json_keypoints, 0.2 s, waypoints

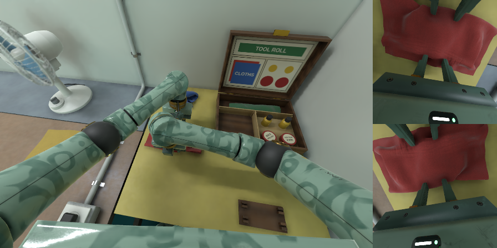R 409 68 799, 20 -2 -98, -10 -100 0, 35. L 513 60 796, -22 2 -98, 9 100 0, 36. Base. Head 3 54. Camera 153 4 1328, 58 3 -81, 5 -100 0
{"right": {"points": [384.6, 70.8, 916.1, 411.7, 95.7, 798.6, 406.3, 41.2, 798.6]}, "left": {"points": [538.8, 57.1, 913.4, 515.2, 87.5, 796.3, 509.9, 31.9, 796.3]}, "base": [0.0, 0.0, 0.000], "head": [0.051, 0.949]}

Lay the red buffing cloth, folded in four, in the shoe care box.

{"right": {"points": [385.2, 70.4, 913.3, 411.7, 95.8, 795.8, 407.1, 41.3, 795.7]}, "left": {"points": [537.9, 57.9, 910.1, 514.4, 87.5, 792.8, 509.8, 31.9, 793.0]}, "base": [0.1, 0.0, 0.000], "head": [0.053, 0.949]}
